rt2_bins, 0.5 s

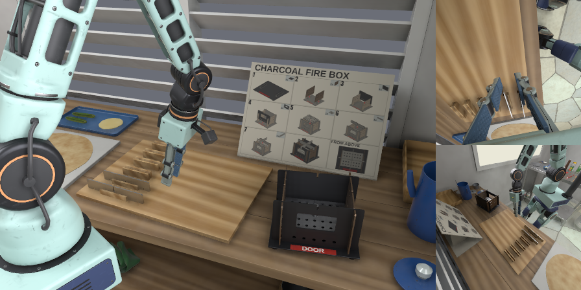R 372 118 942, -9 27 -96, -92 -40 -3, 30. Base. Camera -77 -544 1482, 58 63 -51, 72 -69 -4

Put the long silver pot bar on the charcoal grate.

0 83 201 113 174 153 123 199 128 128 128
